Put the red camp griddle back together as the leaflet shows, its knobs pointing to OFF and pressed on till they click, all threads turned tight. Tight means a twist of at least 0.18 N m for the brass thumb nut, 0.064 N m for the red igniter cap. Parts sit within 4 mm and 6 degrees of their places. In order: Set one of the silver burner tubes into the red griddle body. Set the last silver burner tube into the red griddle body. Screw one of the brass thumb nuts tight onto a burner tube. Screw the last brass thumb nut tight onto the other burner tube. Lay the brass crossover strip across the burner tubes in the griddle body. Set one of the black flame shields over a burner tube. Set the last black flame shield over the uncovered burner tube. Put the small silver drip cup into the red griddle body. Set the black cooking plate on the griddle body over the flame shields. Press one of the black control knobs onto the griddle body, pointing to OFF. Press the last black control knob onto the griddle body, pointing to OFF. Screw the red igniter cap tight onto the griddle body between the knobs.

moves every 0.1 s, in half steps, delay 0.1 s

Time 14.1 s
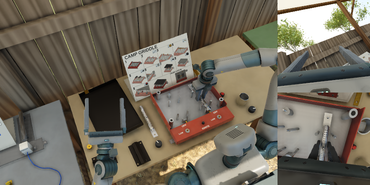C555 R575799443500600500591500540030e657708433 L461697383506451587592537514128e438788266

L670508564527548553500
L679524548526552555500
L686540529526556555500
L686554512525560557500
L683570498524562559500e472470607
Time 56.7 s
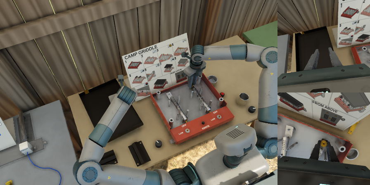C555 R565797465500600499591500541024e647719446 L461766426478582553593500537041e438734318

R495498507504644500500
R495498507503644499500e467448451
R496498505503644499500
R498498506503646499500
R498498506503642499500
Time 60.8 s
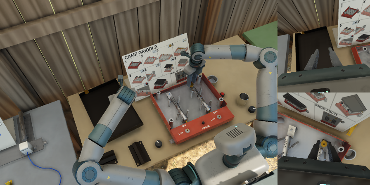C555 R564794466500600500565500576032e648730454 L461766426478582553593500537041e438734317

R503498499500358500500e498534521
R503500499500352500500
R503500499500350500500
R503500499500350500500e495544524
R501498498500350500500
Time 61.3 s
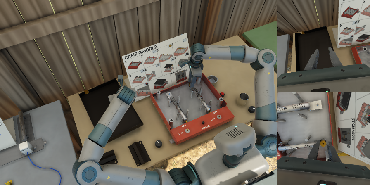C555 R564794466500600500467500594032e648738459 L461766426478582553593500537041e438734317

R503498499500350500500
R503498499500348500500e490540520
R503500499500348500500
R503500499500348500500
R503498499500350500500e488534515
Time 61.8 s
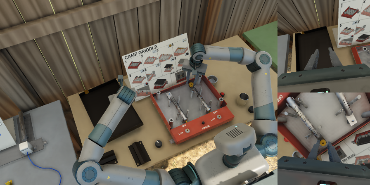C555 R564794466500600500401500515032e647746463 L461766426478582553593500537041e438734317

R503498499500350500500
R503504499500366500500e494510504
R501510498500390500500e501494498
R503514499501428498500e500488496
R503512499500462500500
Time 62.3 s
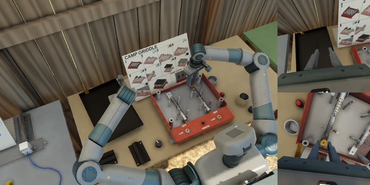C555 R564795466500600500426500433032e646748464 L461766426478582553593500537041e438734317

R503510499500484500500
R503506499500496500487
hold
hold
hold
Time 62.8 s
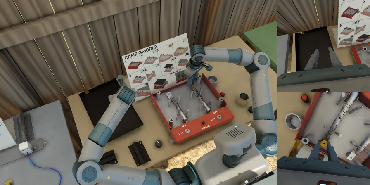C555 R564797467500600500430500428026e647749464 L461766426478582553593500537041e438734317

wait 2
R501498496500542500500
R501498496500586500500
R501498496500622500500e505470487
R501498496500634500500
R500498496500636500500
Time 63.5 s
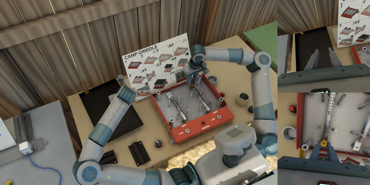C555 R565797467500600500403500476026e648745462 L461766426478582553593500537041e438734318

R500498496500638500500e502464484
R498498495500638500500
R497498497500638500500
R495498496500638500500e497462480
R495498496499638502500
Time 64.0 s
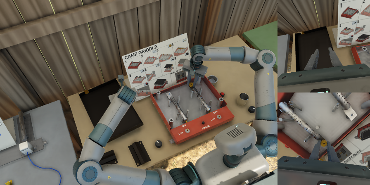C555 R565797467501600500426501567026e649738458 L461766426478582553593500537041e438734318

R493498497501638503500
R493498497501638503500e494460476
R492498499501638503500e492458476
R491498501501638503500e493458474
R491498501501638503500e491458473
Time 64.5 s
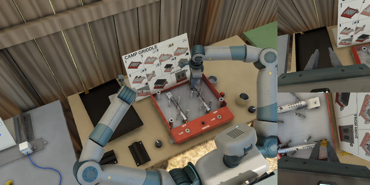C555 R566797466501600499504501600026e649731454 L461765426478582553593500537041e438734318

R492498503501634503500e489458472
R492498503504618501500
R495498502504598501504
R498498499501570503500
R501498498501548503505
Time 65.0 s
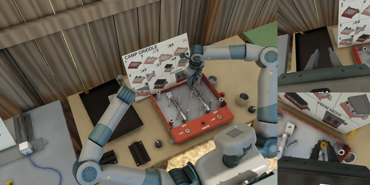C555 R564797467500600500579500561025e647722448 L461766426478582553593500537041e438734318

R501498496500534500500
R500498496500530500500
R501498498500492500500
hold
hold
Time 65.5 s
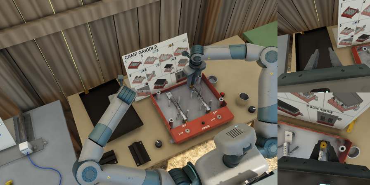C555 R564797467500600500585500553025e647721448 L461766426478582553593500537041e438734317

R503498499
hold
R503498499500504500500
R503498499500514500500
R503498499500520500500
hold
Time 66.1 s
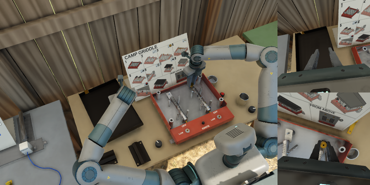C555 R564797467500600500585500553025e647721448 L461766426478582553593500537041e438734317

hold
hold
hold
R501498498500504500510
hold
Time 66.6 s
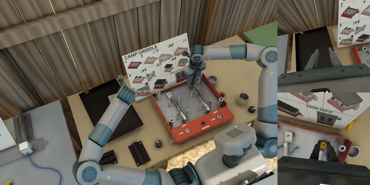C555 R564797467500600500587500549030e647721448 L461766426478582553593500537041e438734317

hold
hold
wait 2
R504488500 L497500492498502499500
R506476500 L489504483496508499500
R514458503503502503500 L474510466493518497500
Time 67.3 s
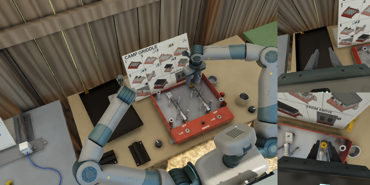C555 R564796467500600500588500547035e647720447 L460766425479582553593500537041e438735317

R523442507509502505500 L462516449486528497500
R542428514514504508500e553470469 L448522430480540497500
R560420521520504510500 L438528416474552496503
R582422532525504512500 L429532406469560497500
R596430539530506516503 L424534402466566500500
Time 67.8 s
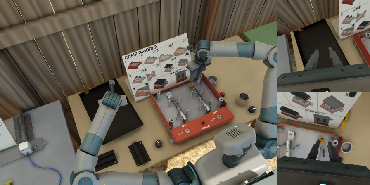C555 R570785469497600507589500546035e655716443 L452770415491588547599501517044e433745310

R607440544532506517500 L422534401464568503500e488538480
R611446545535508516505 L420534401463568507503e493524491
R614452544535508516500 L419534398463568512500e495520492
R615456542535506514500e628546468 L417536397465568514500e494520493
R616462543535506514500e629562473 L415538398468566516500e495522492
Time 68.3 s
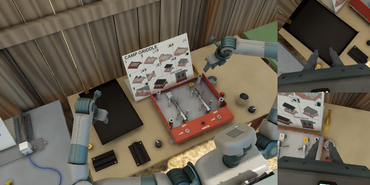C555 R593772479485594532591500541040e687718432 L434778393508597522594500465047e430755304

R616468545534506513500 L416538406469562518500e498518484
R606476541528506511500e603578482 L423538417476552518500e500510477
R592484533522506509500e583576489 L436534428481542516500e505502472
R569492522515504506500 L452526447487528512500e504500474
R547498516 L469520464493516508500e503502482
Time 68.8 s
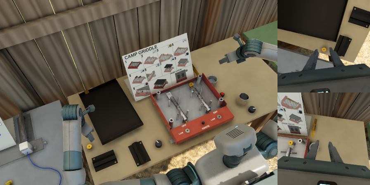C555 R614766488479583551593500538040e708733429 L419786375503600503573500431047e430758299

L482510480496508505500
R512500502
hold
L501498498
hold
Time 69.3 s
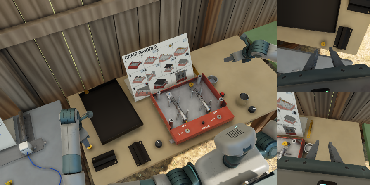C555 R618766489478582553593500537040e710736428 L415788372500600500569500428047e430759297

hold
L504506501
L504516501
L507534505e492524503
L507548505e490532503
L508560507e490540498
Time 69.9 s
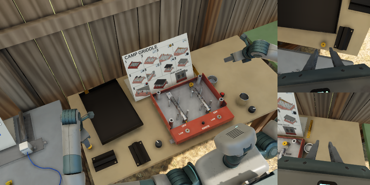C555 R618766489479582553593500537040e710735428 L416791372500600500569500428047e430760297

L508560507e491542496
L507550505
L506536502
L504520500
hold
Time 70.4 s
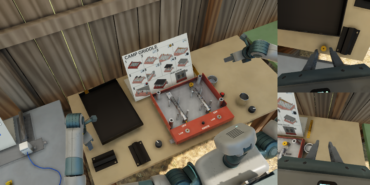C555 R618766489479582553593500537040e710735428 L417802374500600500569500428047e428768296

L503500499
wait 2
R503498499
L503500499
L503506499
L503516499500498500493
L501526498
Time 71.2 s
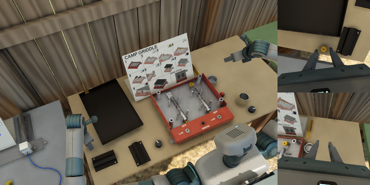C555 R618766489479582553593500537040e710735428 L417804374500600500569500428040e428769296

L501532498500500500496
L501528498
L502522501
hold
L503504499
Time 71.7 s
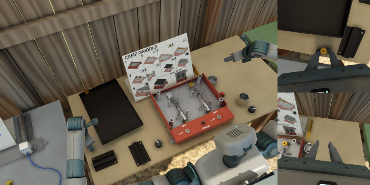C555 R618766489479582553593500537040e710735428 L417810374500600500569500428036e428772295

hold
L501498498500500500484
hold
hold
L503498499
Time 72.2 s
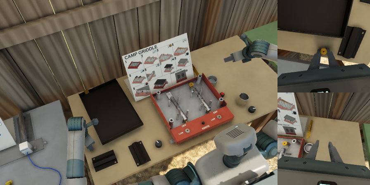C555 R618766489479582553593500537040e710735428 L417810374500600500569500428025e428772295

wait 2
L503486499
L503474499
L506448502500498500500
L511428504499496502500
L525408514499488502500e506442528
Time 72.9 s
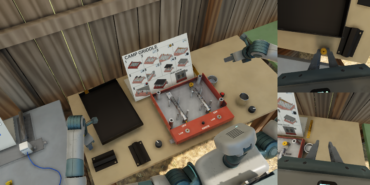C555 R618766489479582553593500537040e710735428 L417804374500600500570500428025e428769297

L541398522500478500500e510430536
L561400536500462500500e514420542
L579410550500450500500e517416550
L597428561502440501500e520418555
L606444569502432501500e524418559
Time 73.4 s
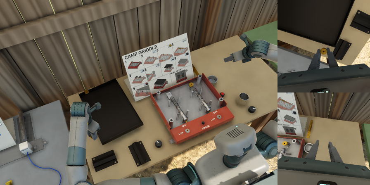C555 R618766489479582553593500537040e710735428 L429785382499600500586500449025e431753305

L614458572503428499500e527420562
L617466573501426498500e532420566
L619472574501428498500e535420569
L619478576503428499500e541422572
L620482577503426499500e547422574
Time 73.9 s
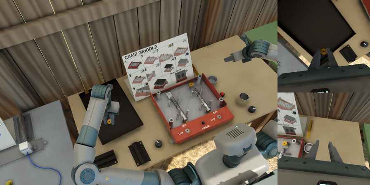C555 R618766489479582553593500537040e710735428 L450778396499600499600501493025e435739316

L620488577503426499500e551426578
L620490577503426499500e559426581
L620494578503426499500e564428583
L618496578503426499500e562442588
L619500576503426499500e562454595
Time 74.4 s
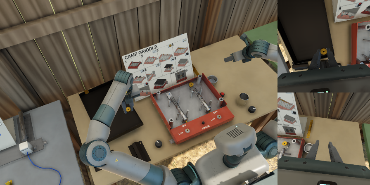C555 R618766489479582553593500537040e710735428 L477776415499600500587501549025e449721335

L619504576503428499500
L619508576503426499500
L618510578503426499500
L619514576503426499500
L619520576501428498500e604458587
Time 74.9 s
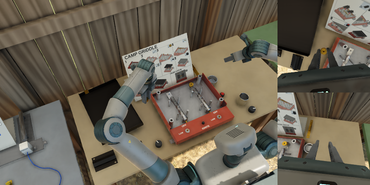C555 R619766489479582553593500537040e710735428 L501778431499600500551501586025e465711354

L615526574503428499500
L611534573503434499500
L603544568503440499500
L589550558503452499500
L571552544501464498500
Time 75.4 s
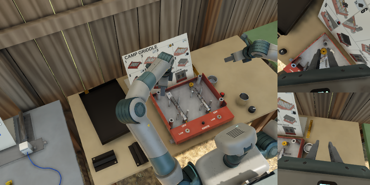C555 R619766490478582553593500537040e710735428 L524786446499600500507500600025e486706371

L549544530503478499500
L530532518
L514518508
L506508502500498500500
hold
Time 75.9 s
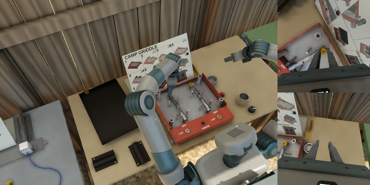C555 R619766489478582553593500537040e710735428 L531793451500600500497500600025e491707377

hold
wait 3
L497498497
L495498496
hold
L495498496
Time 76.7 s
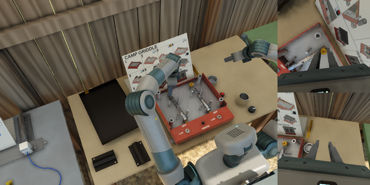C555 R619766489478582553593500537040e710735428 L530793451499600500497500600025e491707377

hold
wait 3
L501500496
L503502497
L503504497
L503506497
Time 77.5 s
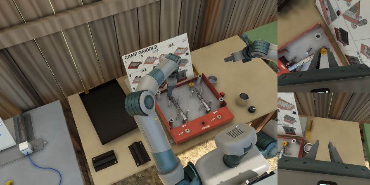C555 R619766489478582553593500537040e710735428 L530793451499600500497500600025e491707377

L501508496
L499510497
L499510497
L499510497
L499508497
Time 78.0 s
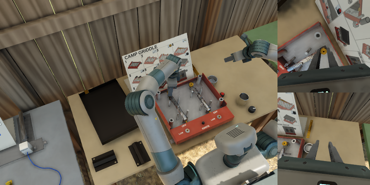C555 R619766489478582553593500537040e710735428 L531795451499600500497500600025e491708378

L499506497
hold
hold
L499502497500524500500
L499502497500552500500
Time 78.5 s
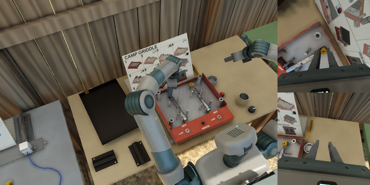C555 R619766489478582553593500537040e710735428 L531796451499600500497500600025e491708378

L499502497500586500500
L499502497498612499500
L499502497498628499500e456548524
L499502497498634499500
L499502497498636499500
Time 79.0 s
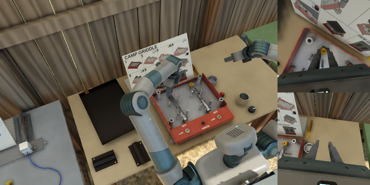C555 R619766489478582553593500537040e710735428 L531796451499600500560500580025e483716382

L501502498500638500500
L501502498498638499500e466550526
L501502498498638499500
L501502498498638499500
L501502498498638499500
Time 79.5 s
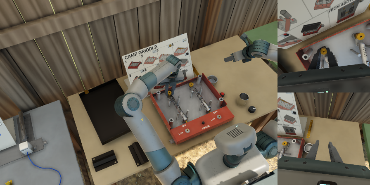C555 R619766489478582553593500537040e710735428 L531796451499600500600501496025e476725386

L501502498498638499500e478550524
L503502499498638499500
L503502499498638499500
L503502499499638497500e483546521
L503502499499638497500
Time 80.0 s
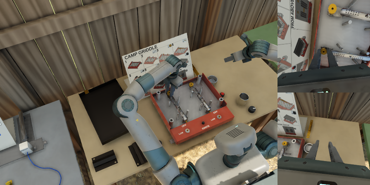C555 R619766489478582553593500537040e710735428 L530796451498600500553501415025e472734390

L503502497498638499500
L503502497498638499500
L503502497498638499500e491544522
L503502497498638499500
L503502497497638501500
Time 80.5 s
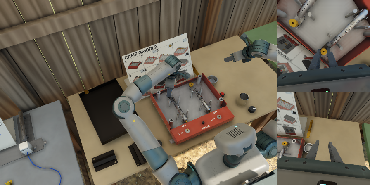C555 R619766489478582553593500537040e710735428 L530796451499600501459501409025e469742394

L503502497497638501500
L503502497497638501500e501536520
L503502497497638501500
L501502496497634501500e504528517
L501502496497618501500e504508506
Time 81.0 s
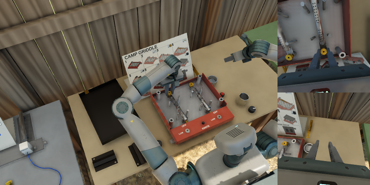C555 R619766489478582553593500537040e710735428 L530796451499600501402500482025e468750397

L501502496497596501500
L501502496500562500500
hold
L501502496500512500500
Le502496501
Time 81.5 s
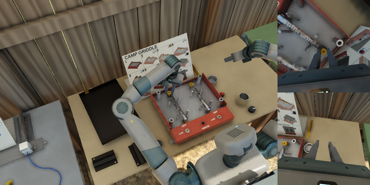C555 R619766489478582553593500537040e710735428 L530796451500600500406499534025e468750397

hold
hold
hold
L499498497
hold
hold
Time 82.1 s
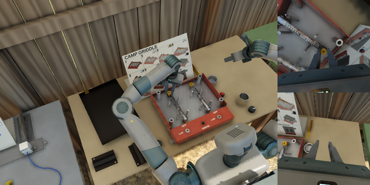C555 R619766489478582553593500537040e710735428 L530796451500600500406499534025e468749397

hold
L499498497500500500510
L499498497500500500508
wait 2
L499496497500496500500
L501486496500488500500
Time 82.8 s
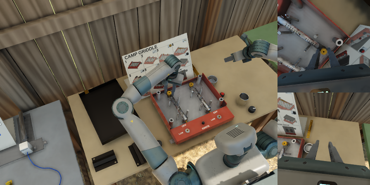C555 R619766489478582553593500537040e710735428 L530796451499600500406499534033e468749397

L501480496500470500500e507474492
L501482496500442500500e509454482
L499490497500420500500e508452479
L499496497503410499500e506462483
L499498497503402499500
